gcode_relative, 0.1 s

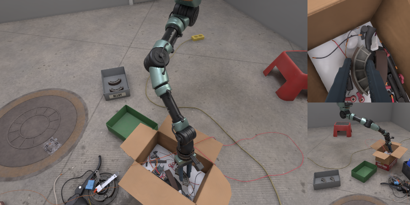R 266 537 181, 4 35 -94, 100 6 7, 27. Camera 471 693 967, -22 -59 -77, -94 35 0

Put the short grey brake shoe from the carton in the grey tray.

G91 G1 X-0.3 Y0.6 Z7.5 A0.0 B0.0 C0.0 S17.1
